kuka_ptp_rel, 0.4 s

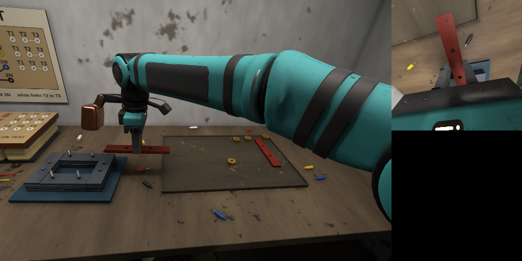R joints -51 18 79 2 82 -51, 547 612 113, -2 1 -100, -98 -20 2, 30. Camera 53 405 465, 87 6 -48, 11 -99 7

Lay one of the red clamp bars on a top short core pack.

PTP_REL {A1 -3.38, A2 7.92, A3 -12.16, A4 1.24, A5 3.88, A6 4.04}
GRIP(0.0)
